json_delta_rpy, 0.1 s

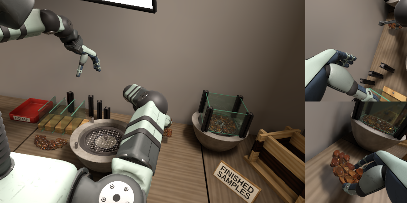R 677 -285 913, 50 0 -87, 0 -100 0, 25, tips 12 16 105, 12 69 105, 5 37 53, -8 35 48. L 601 35 1161, 1 1 -100, -87 50 0, 81, tips 13 10 103, 18 -89 104, 3 -89 105, -11 -90 102. Base. Camera -181 -263 1490, 88 4 -47, 10 -99 11

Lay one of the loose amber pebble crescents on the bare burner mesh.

{"right": {"position": {"x": -2.3, "y": 1.6, "z": 20.8}, "rotation": {"roll": 0.3, "pitch": 0.2, "yaw": 1.5}, "grip": 0.13}}
